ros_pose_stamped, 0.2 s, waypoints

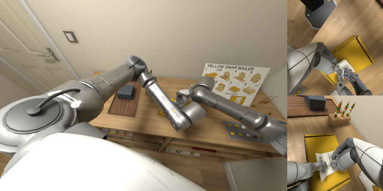R 565 -38 89, -25 -16 -96, 60 75 -28, 10, tips 16 37 134, 24 63 135, 6 64 134, -11 65 132. L 511 -44 100, 86 8 -50, 50 4 87, 0, tips 17 -41 134, 18 -57 135, 7 -49 68, -11 -46 60. Base. Head 26 52. Camera 123 32 666, 55 27 -79, 44 -90 0
right_pose: {position: {x: 0.5654, y: -0.0376, z: 0.0892}, orientation: {x: -0.336, y: -0.930, z: 0.120, w: 0.090}}
right_gripper: {position: 0.0099}
right_thumb: {thumb_x: 0.0163, thumb_y: 0.0371, thumb_z: 0.1344}
right_index: {index_x: 0.0243, index_y: 0.0625, index_z: 0.1354}
right_middle: {middle_x: 0.0063, middle_y: 0.0637, middle_z: 0.1345}
right_ring: {ring_x: -0.0111, ring_y: 0.0649, ring_z: 0.1315}
left_pose: {position: {x: 0.5105, y: -0.0435, z: 0.0997}, orientation: {x: 0.585, y: 0.639, z: 0.370, w: 0.335}}
left_gripper: {position: 0.0000}
left_thumb: {thumb_x: 0.0170, thumb_y: -0.0413, thumb_z: 0.1341}
left_index: {index_x: 0.0180, index_y: -0.0571, index_z: 0.1351}
left_middle: {middle_x: 0.0067, middle_y: -0.0486, middle_z: 0.0680}
left_ring: {ring_x: -0.0111, ring_y: -0.0463, ring_z: 0.0603}
base: {forward: 0.0000, left: 0.0000, turn_left: 0.000}
head: {pan: 0.457, tilt: 0.907}

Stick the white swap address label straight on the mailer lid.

right_pose: {position: {x: 0.5631, y: -0.0391, z: 0.0845}, orientation: {x: -0.336, y: -0.929, z: 0.124, w: 0.094}}
right_gripper: {position: 0.0140}
right_thumb: {thumb_x: 0.0166, thumb_y: 0.0369, thumb_z: 0.1345}
right_index: {index_x: 0.0251, index_y: 0.0662, index_z: 0.1364}
right_middle: {middle_x: 0.0068, middle_y: 0.0668, middle_z: 0.1361}
right_ring: {ring_x: -0.0121, ring_y: 0.0649, ring_z: 0.1316}
left_pose: {position: {x: 0.5133, y: -0.0428, z: 0.1036}, orientation: {x: 0.585, y: 0.639, z: 0.371, w: 0.335}}
left_thumb: {thumb_x: 0.0170, thumb_y: -0.0403, thumb_z: 0.1336}
left_index: {index_x: 0.0180, index_y: -0.0592, index_z: 0.1351}
left_middle: {middle_x: 0.0067, middle_y: -0.0482, middle_z: 0.0677}
left_ring: {ring_x: -0.0111, ring_y: -0.0460, ring_z: 0.0600}
base: {forward: 0.0000, left: -0.0001, turn_left: 0.000}
